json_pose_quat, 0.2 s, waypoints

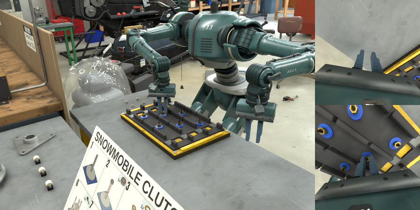R 401 97 52, 0 0 -100, 74 -67 0, 12. L 345 539 102, 1 0 -100, 51 -86 0, 21. Base. Camera 1019 1070 585, -48 -78 -40, -84 54 -5
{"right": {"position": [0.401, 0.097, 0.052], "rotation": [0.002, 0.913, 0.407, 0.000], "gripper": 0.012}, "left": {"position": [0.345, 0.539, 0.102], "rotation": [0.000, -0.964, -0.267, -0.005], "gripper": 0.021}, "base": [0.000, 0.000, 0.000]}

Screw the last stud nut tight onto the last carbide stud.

{"right": {"position": [0.400, 0.098, 0.051], "rotation": [0.002, 0.986, 0.166, 0.000], "gripper": 0.000}}
